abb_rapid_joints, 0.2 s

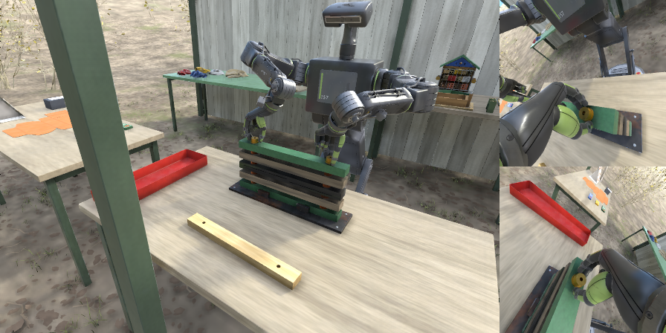R joints 111 13 -117 81 98 -106 151, 510 -144 1015, -1 0 -100, -4 -100 0, 31, tips 15 24 124, 23 70 125, 7 70 126, -10 40 66, -22 40 59. L joints 94 26 -93 55 129 -103 -107, 511 155 1014, 0 -1 -100, 78 62 -1, 32, tips 15 -23 125, 24 -71 126, 6 -70 125, -10 -40 66, -21 -39 60. Torso joints 427. Base. Camera 1331 424 1399, -72 -52 -45, -59 81 0
T_ROB_R: MoveAbsJ [111.1,12.8,-117.2,80.6,97.6,-106.0,151.1], vmax, fine, tool0;
T_ROB_R: g_MoveTo 31.3;
T_ROB_R: Set_thumb [15.0,23.8,124.4];
T_ROB_R: Set_index [23.4,70.2,125.3];
T_ROB_R: Set_middle [6.7,69.9,125.6];
T_ROB_R: Set_ring [-10.1,40.2,66.0];
T_ROB_R: Set_little [-21.8,39.6,59.3];
T_ROB_L: MoveAbsJ [93.9,25.6,-92.8,55.4,129.2,-103.4,-107.1], vmax, fine, tool0;
T_ROB_L: g_MoveTo 31.9;
T_ROB_L: Set_thumb [15.0,-23.5,124.6];
T_ROB_L: Set_index [23.5,-70.5,125.6];
T_ROB_L: Set_middle [6.2,-70.3,125.4];
T_ROB_L: Set_ring [-9.7,-40.0,65.7];
T_ROB_L: Set_little [-21.5,-39.0,59.6];
Set_torso [427.2];
Set_base [0.0,0.0,0.0];

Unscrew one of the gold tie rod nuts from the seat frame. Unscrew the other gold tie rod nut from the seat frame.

T_ROB_R: MoveAbsJ [110.7,12.6,-117.1,80.0,97.7,-106.2,151.0], vmax, fine, tool0;
T_ROB_R: g_MoveTo 23.3;
T_ROB_R: Set_thumb [15.0,28.2,124.4];
T_ROB_R: Set_index [23.4,65.6,125.3];
T_ROB_R: Set_middle [6.7,64.4,125.6];
T_ROB_R: Set_ring [-10.1,40.3,65.8];
T_ROB_R: Set_little [-21.7,39.6,59.1];
T_ROB_L: MoveAbsJ [93.9,25.1,-93.0,54.8,128.9,-104.0,-107.6], vmax, fine, tool0;
T_ROB_L: g_MoveTo 23.0;
T_ROB_L: Set_thumb [15.0,-28.9,124.6];
T_ROB_L: Set_index [23.5,-65.8,125.9];
T_ROB_L: Set_middle [6.2,-64.9,125.4];
T_ROB_L: Set_ring [-9.8,-39.9,65.7];
T_ROB_L: Set_little [-21.0,-39.1,59.5];
Set_base [-0.1,0.0,0.0];
